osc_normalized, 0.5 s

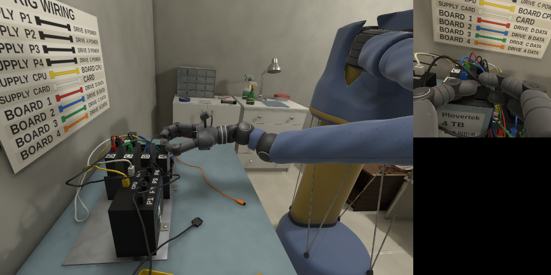R 245 -990 975, -1 -99 -13, -99 -1 10, 8, tips 0 -19 158, 15 4 160, -15 19 161. Base. Camera 787 -902 1231, -91 9 -41, 7 100 7

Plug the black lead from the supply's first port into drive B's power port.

[0.002, 0.000, -0.008, 0.000, 0.000, 0.000, 1.00, 0.000, 0.000, 0.000, 0.000, 0.000, 0.000, 0.000, 0.000, 0.000, 0.000, 0.000, 0.000]
